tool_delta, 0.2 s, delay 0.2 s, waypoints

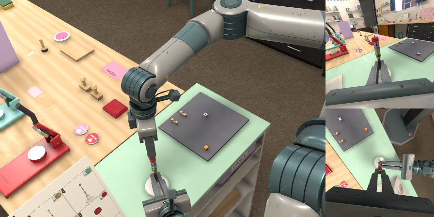R -105 830 630, 0 100 0, 14 0 -99, 13. L -104 966 623, -27 34 90, 96 1 28, 9. Base. Camera 1833, -6 72 69, 100 8 0

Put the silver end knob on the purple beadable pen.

R500500511500500500487 L500500500500499501491 B500499500
